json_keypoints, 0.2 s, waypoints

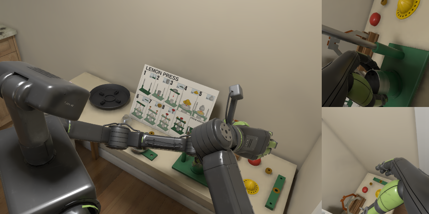R 508 -189 502, 60 61 -51, 65 -75 -13, 96, tips 15 -12 123, 21 106 124, 4 106 125, -13 107 122, -28 104 102. L 627 39 67, 2 34 -94, -100 9 1, 51, tips 15 -9 125, 23 -75 125, 6 -75 125, -10 -43 56, -22 -42 51. Base. Camera 1 -488 977, 46 64 -62, 84 -54 7
{"right": {"points": [435.9, -262.2, 563.1, 470.2, -145.2, 509.2, 545.8, -231.9, 494.2], "thumb": [14.9, -12.0, 123.1], "index": [21.1, 105.6, 124.2], "middle": [3.9, 106.3, 125.3], "ring": [-12.5, 106.7, 121.6], "little": [-28.2, 104.3, 102.2]}, "left": {"points": [624.5, -1.5, 179.7, 592.2, 42.2, 67.0, 662.6, 35.8, 66.5], "thumb": [15.2, -9.3, 124.6], "index": [23.5, -74.9, 125.2], "middle": [6.4, -75.0, 125.0], "ring": [-9.9, -42.9, 56.1], "little": [-21.9, -41.8, 50.6]}, "base": [0.0, 0.0, 0.000]}

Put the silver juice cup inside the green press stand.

{"right": {"points": [435.7, -262.1, 563.2, 470.1, -145.2, 509.2, 545.8, -231.8, 494.4]}, "left": {"points": [624.0, -1.7, 178.7, 592.3, 41.9, 66.1, 661.3, 35.6, 65.5], "thumb": [15.7, -8.3, 124.6], "index": [23.5, -75.5, 125.2], "middle": [6.4, -75.6, 125.0], "ring": [-10.0, -43.2, 56.1], "little": [-21.1, -41.0, 51.2]}}
